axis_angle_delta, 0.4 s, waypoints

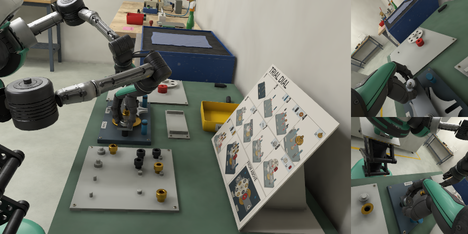R 544 -86 55, -2 -1 -100, -65 76 1, 33, tips 15 23 124, 24 71 125, 7 71 125, -10 39 64, -22 39 59. L 549 171 56, 1 1 -100, -12 -99 -1, 33, tips 15 -22 125, 24 -71 126, 6 -71 126, -10 -40 66, -21 -39 60. Base. Camera 576 -1062 505, 11 91 -40, 99 -8 9

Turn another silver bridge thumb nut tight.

right position: 0.0 0.0 0.0; rotation: -0.81 -0.35 -0.46 0.4; gripper: 2.5; thumb: 0.0 0.5 0.0; index: 0.0 -0.4 0.0; middle: 0.0 -0.4 0.0; ring: 0.0 0.1 0.2; little: 0.1 0.0 0.1
left position: -0.1 0.0 0.1; rotation: 0.01 0.46 -0.89 0.3; gripper: 2.4; thumb: 0.0 -0.5 0.0; index: 0.0 0.5 0.0; middle: 0.0 0.5 0.0; ring: 0.0 0.0 -0.1; little: 0.0 0.0 0.0
base: 0.0 0.0 0.0
